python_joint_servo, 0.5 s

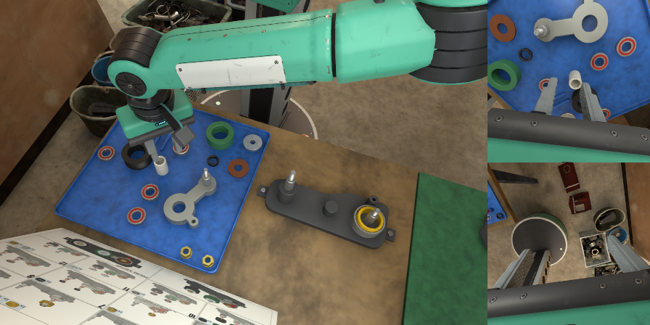R joints 117 76 -84 123 -66 113 -128, 398 -381 1160, 0 0 -100, 0 -100 0, 110. L joints 104 22 -111 101 -80 73 -52, 557 49 932, 0 0 -100, 81 -58 0, 34. Torso joints 604. Camera 822 317 1472, -48 -20 -85, -44 89 4
right.servo_j([2.045, 1.329, -1.465, 2.140, -1.144, 1.971, -2.237])
right.gripper.move(0.110)
left.servo_j([1.815, 0.391, -1.937, 1.754, -1.391, 1.271, -0.900])
left.gripper.move(0.034)
torso.move(0.604)

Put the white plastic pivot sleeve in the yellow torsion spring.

right.servo_j([2.043, 1.330, -1.466, 2.142, -1.144, 1.969, -2.236])
left.servo_j([1.766, 0.334, -1.951, 1.710, -1.429, 1.234, -0.878])
torso.move(0.605)
